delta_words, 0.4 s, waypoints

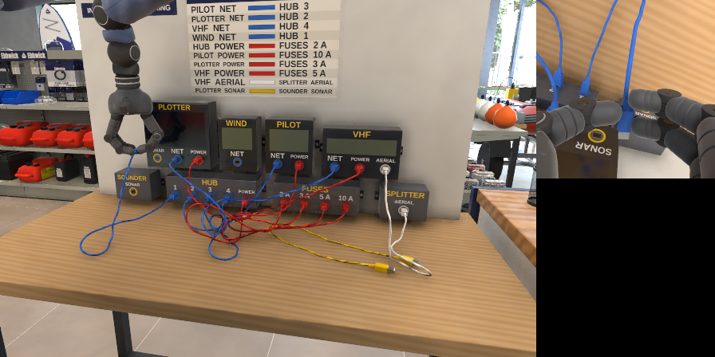R -361 228 1046, -1 99 11, -100 -1 -5, 7, tips 0 -15 158, 15 11 159, -15 16 160. Base. Camera 413, 0 28 96, 100 0 0

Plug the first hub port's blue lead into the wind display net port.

R right 157 up 4 near 48 cw 9 close 7t500522485i500484490m500480489 B500500500
